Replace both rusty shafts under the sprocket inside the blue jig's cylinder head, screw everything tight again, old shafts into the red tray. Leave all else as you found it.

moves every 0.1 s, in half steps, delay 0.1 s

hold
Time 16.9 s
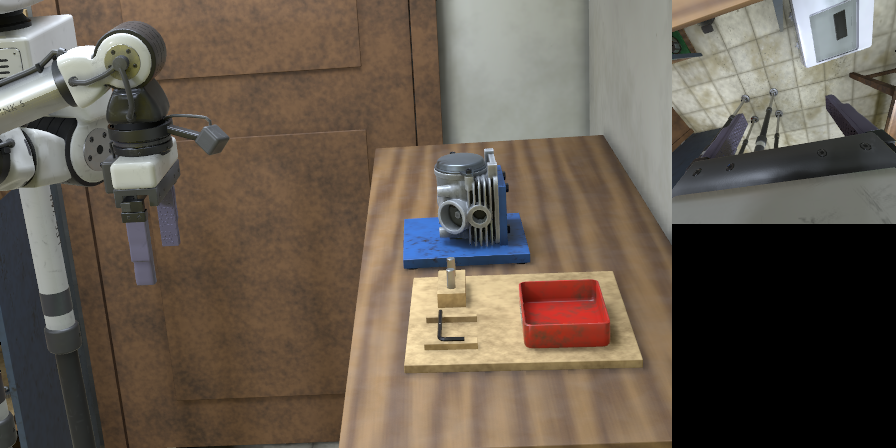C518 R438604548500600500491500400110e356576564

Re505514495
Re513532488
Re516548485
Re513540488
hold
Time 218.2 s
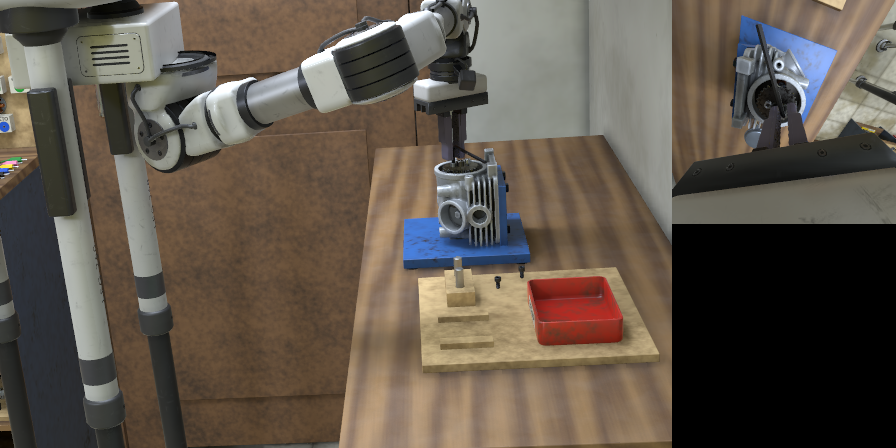C518 R537622691499600500410499457011e506564608

R511496480509500504500
R519494459519500508500
R525492442515500505500
R528494438
R526498444
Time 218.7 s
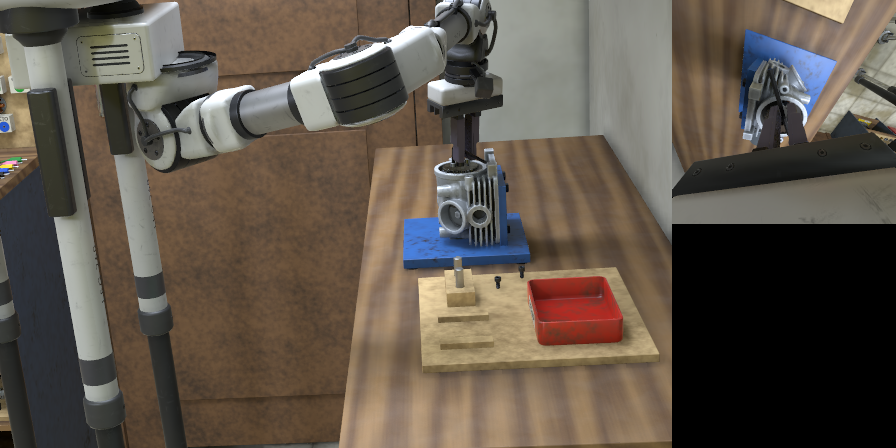C518 R542620680496599510410500457011e500569598

R522502454
R512504474
R504502491
hold
hold
R500500500500500502489
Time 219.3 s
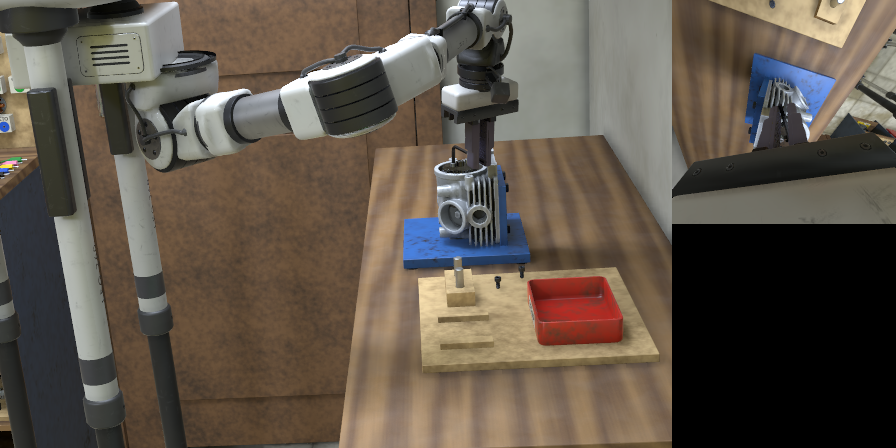C518 R545621674496599509410500457011e498571595

hold
R500500502500500500500
hold
R500500500
hold
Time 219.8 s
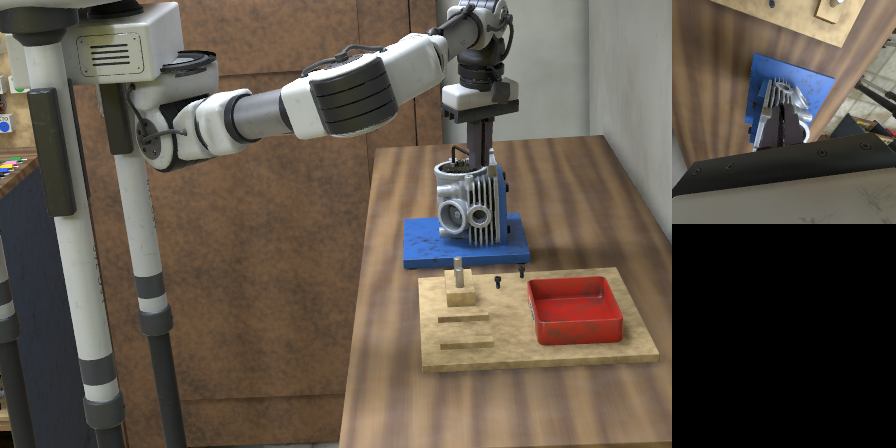C518 R545621674495599509410500457004e498571595

R505498503498494500500
R513494507493480496500
R518494512491470494500e517488524
R520496512497468497500e516492522
R517500514500468500500e517506518
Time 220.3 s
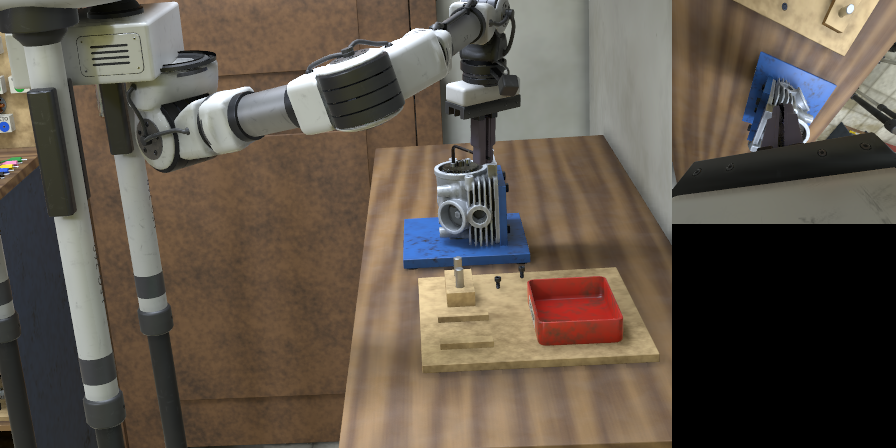C518 R547620675497600504416499445004e501569598

R517500514500468500500e517508518
R517500516500468498500
R515500516500468498500
R515500518500468500500
R512500519500466500500
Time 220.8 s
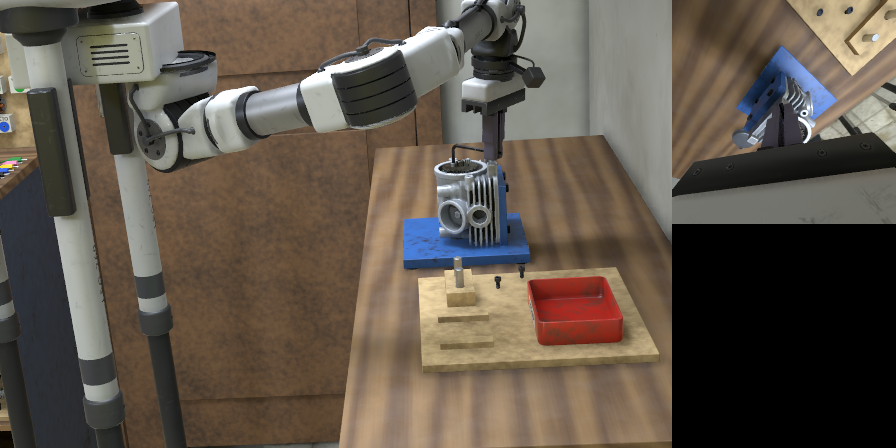C518 R552620680496600503439499420004e506571605

R510502512503476503500
R503506503505494507500
R501506496505504507500
hold
hold
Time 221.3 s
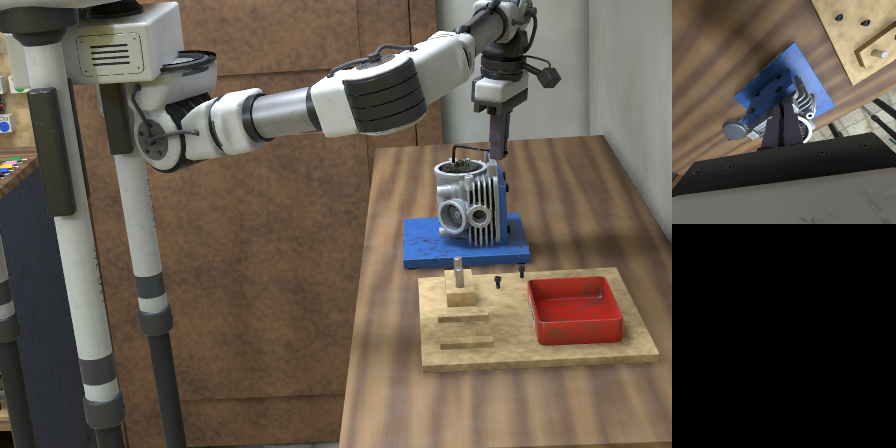C518 R554621682491599505449500414004e508574606

hold
R500500500500500500510
R500500500500500500507
hold
hold
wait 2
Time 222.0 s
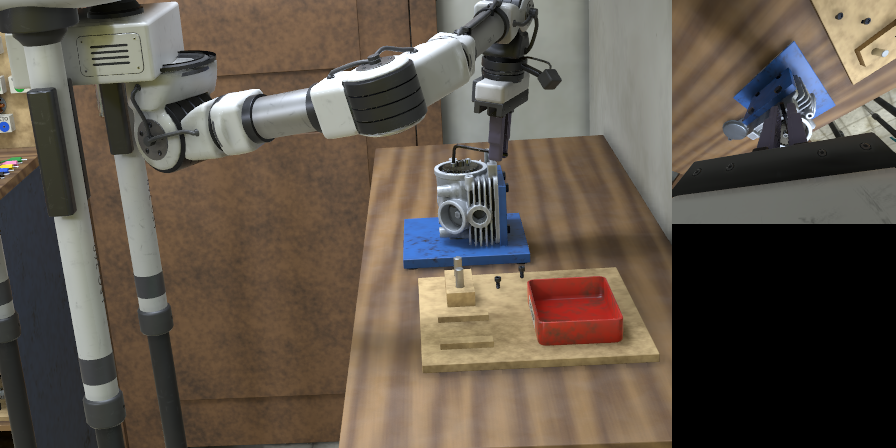C518 R554621682491599505449500414011e508574606

R490500506500502500500
R472498514
R454498525500502500500e495488497
R444502533500502500500
R443506535
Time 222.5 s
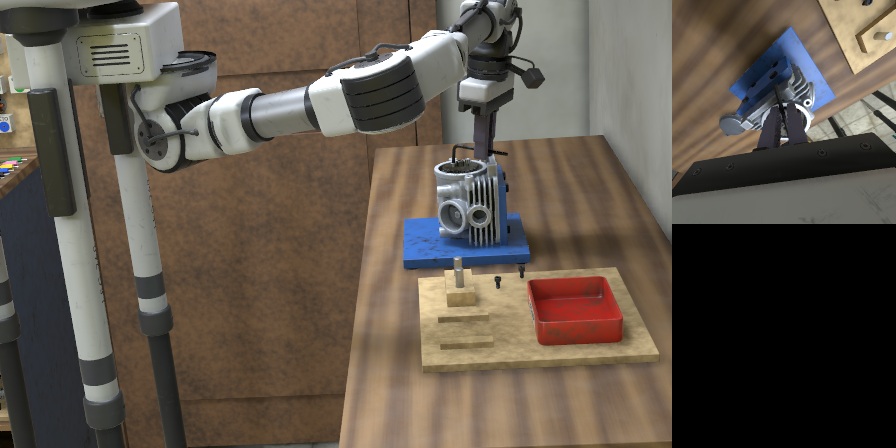C518 R545621687491599505448500415011e507573606

R450506532
R465504521
R484502509
hold
R500500500
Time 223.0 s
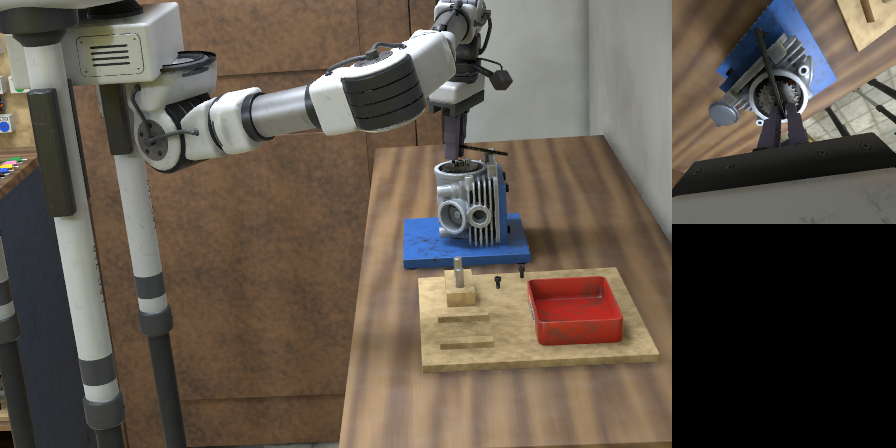C518 R537622691491599505448500415011e508573607

hold
R500498500500500500489
hold
R500500502
hold
hold
